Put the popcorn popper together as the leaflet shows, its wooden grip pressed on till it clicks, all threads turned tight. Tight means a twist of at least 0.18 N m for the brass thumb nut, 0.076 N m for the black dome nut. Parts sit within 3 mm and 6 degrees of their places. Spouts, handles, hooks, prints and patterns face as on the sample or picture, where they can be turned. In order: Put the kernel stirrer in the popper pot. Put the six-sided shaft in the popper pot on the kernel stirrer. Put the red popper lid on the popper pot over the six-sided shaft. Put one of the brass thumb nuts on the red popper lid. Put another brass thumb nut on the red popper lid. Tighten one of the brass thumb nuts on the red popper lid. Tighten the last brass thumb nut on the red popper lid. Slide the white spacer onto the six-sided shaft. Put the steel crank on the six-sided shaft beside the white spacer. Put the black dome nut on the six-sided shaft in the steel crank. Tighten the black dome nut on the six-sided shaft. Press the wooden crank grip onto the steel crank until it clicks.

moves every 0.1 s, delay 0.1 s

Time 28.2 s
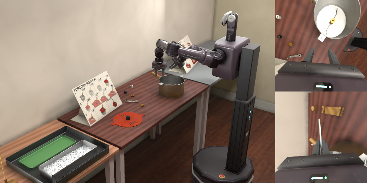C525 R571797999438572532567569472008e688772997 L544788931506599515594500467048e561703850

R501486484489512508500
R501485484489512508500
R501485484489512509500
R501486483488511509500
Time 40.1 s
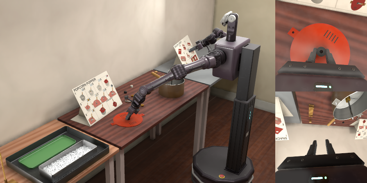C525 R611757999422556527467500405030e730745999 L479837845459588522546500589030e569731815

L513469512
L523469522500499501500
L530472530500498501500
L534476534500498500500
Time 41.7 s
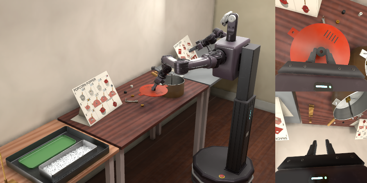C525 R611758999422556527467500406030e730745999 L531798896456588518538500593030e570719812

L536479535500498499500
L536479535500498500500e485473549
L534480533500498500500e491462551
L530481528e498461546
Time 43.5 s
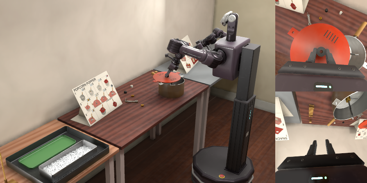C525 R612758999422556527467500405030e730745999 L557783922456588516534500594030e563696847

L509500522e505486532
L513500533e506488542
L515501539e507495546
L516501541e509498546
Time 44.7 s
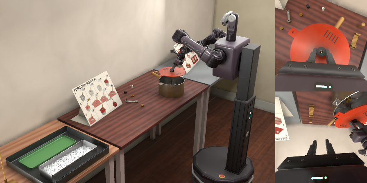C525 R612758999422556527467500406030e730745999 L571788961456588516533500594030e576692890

hold
L501499499
hold
L501500499
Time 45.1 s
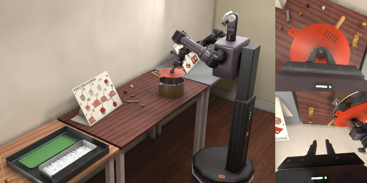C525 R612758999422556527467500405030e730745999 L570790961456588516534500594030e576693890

L500506498
L500514498
L500520499
L500523499
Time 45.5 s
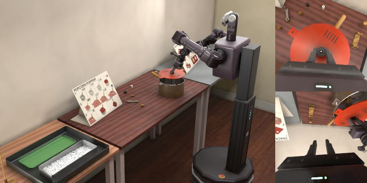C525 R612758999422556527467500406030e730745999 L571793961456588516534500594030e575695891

L500519498
L501513498
L501506498
hold
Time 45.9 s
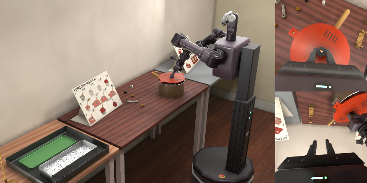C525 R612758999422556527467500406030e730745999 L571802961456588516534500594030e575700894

hold
hold
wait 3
L500498498
hold
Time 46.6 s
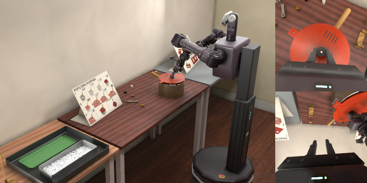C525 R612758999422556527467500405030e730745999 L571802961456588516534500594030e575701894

hold
hold
L500503499
L500507498
L500507498
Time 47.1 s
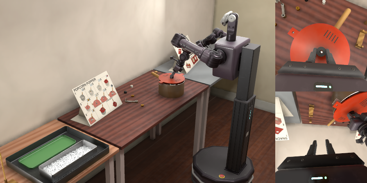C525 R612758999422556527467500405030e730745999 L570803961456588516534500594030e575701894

L500505498
L500503498
hold
hold
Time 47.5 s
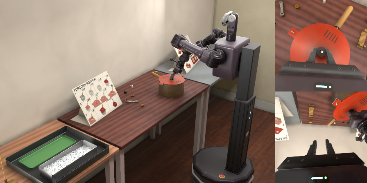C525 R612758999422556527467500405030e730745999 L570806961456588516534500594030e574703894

hold
L500499499500500500522
hold
hold
hold
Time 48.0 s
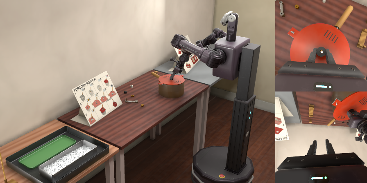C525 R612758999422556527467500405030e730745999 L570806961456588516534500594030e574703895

hold
hold
hold
hold
L502489498e503492500
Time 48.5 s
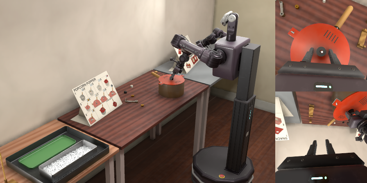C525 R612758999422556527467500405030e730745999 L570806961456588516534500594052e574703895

L502478497500499500500
L491473498500498500497
L477473499500497500500
L462479500500496500500
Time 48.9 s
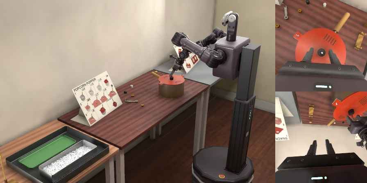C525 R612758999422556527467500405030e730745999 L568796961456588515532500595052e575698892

L454488498500495500500
L453497488500495500500
L458505476501495500500
L467512466501495500500
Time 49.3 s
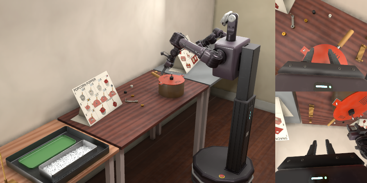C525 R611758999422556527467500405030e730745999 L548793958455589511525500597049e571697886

L475518459500495500500e483515471
L478520456500495500500
L479521457500495500500e485519466
L480521458500495500500e487520466
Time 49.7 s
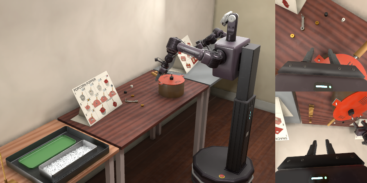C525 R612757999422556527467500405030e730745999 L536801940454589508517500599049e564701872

L479521457500495500500e490519467
L479520457500495501500e493519464
L479521456500495501500e495520466
L479521457500496500500e497523465
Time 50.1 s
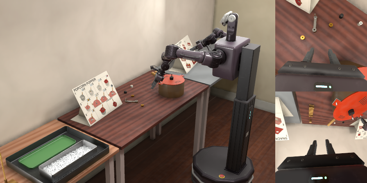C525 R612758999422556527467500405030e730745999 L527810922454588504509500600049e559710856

L479520458500496500500
L481519460500495501500
L484516466500496501500e503511478
L488512474500497500500e502513482
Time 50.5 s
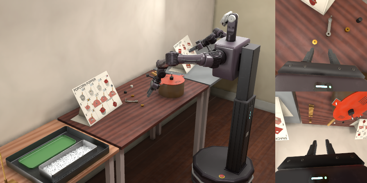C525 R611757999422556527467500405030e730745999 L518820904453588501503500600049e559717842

L492507482e501510487
L496503491
hold
L501499500
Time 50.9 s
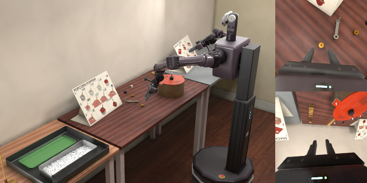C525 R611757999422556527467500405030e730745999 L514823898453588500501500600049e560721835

hold
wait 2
L502499500
hold
hold
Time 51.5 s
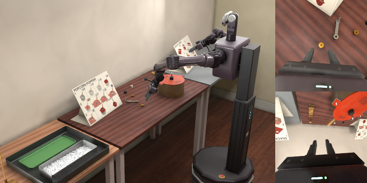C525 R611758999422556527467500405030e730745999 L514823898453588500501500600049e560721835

hold
L496510500
L490520500
L487526499
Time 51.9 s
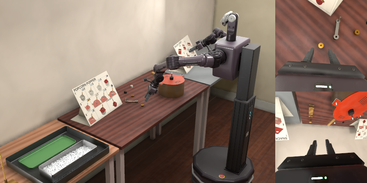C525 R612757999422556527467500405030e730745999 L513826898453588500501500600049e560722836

L486527499
L488523499
L492516500
L497508500
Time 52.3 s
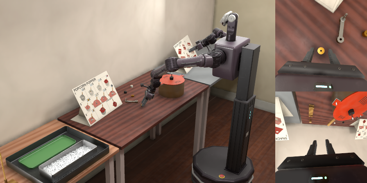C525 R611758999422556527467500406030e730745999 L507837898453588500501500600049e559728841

hold
L501499499
L500499499500499500460
L500499499500499500460
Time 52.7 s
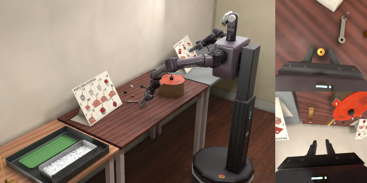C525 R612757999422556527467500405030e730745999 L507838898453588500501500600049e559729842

L501499500500500500460
L501499500500500501460
L501499500500500501469
L501499499
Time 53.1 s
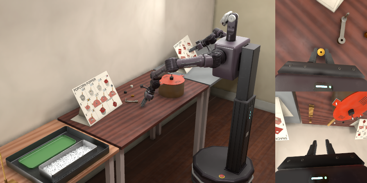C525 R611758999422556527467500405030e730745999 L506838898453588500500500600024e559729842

hold
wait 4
L502488500
L505477501500502499500
L515471505500505498500e501485491
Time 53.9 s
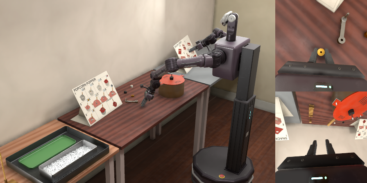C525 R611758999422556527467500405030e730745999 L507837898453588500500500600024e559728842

L526470509499509498500e501483491
L536473514499512498500e502485492
L543476517499514497500
L545478517498516497500
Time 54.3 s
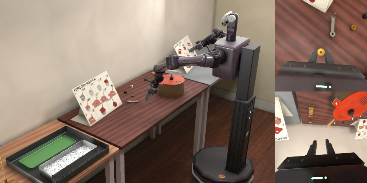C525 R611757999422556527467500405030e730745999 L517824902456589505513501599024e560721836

L545477517499516497500
L546478518499516497500
L546479518499516497500
L544479521500516498500e499489509
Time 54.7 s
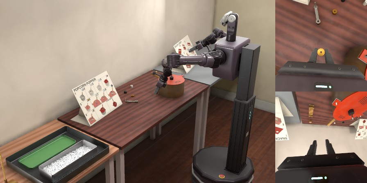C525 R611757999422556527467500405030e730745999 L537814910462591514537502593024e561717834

L544480523500517498500e498489513
L543482526500517498500e497491519
L542483529501517499500e497491523
L541485532501517499500e497492527
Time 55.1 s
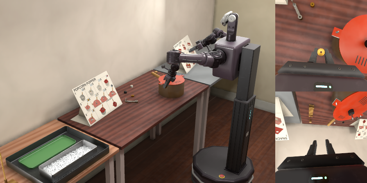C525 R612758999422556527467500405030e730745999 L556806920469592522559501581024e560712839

L539487534501518500500e498493530
L537490537502518500500e500493534
L535491540502517500500
R501499499 L532492542502517501500
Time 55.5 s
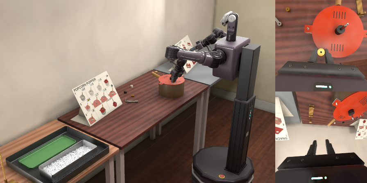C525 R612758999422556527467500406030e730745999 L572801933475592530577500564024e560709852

L530495543503517501500
L528497545504516501500
L526498545503515501500e508501537
L523498542503514502500e510500535
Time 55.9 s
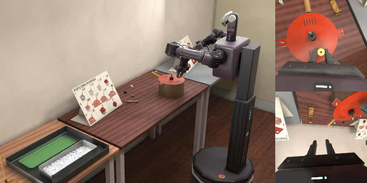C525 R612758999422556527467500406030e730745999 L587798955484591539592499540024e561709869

L520499536503513502500e509503528
L516499526503510501500e507504520
L510499517502506501500
L505499508502503500500
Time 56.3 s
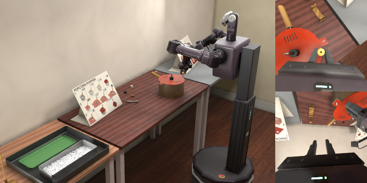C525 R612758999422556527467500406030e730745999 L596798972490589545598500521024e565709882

L501499501501501500500
L500499498
hold
hold
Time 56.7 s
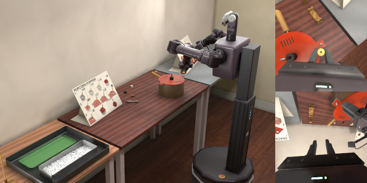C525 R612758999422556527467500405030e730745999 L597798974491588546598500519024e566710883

hold
L500499498
hold
hold
L500499498
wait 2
L498501507
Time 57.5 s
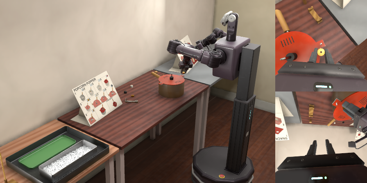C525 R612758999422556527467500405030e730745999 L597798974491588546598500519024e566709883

L497503515
L497507518
L497509516
L498510509
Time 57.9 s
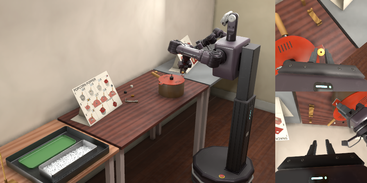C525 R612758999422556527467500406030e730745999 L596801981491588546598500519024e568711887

L499509502
hold
hold
hold
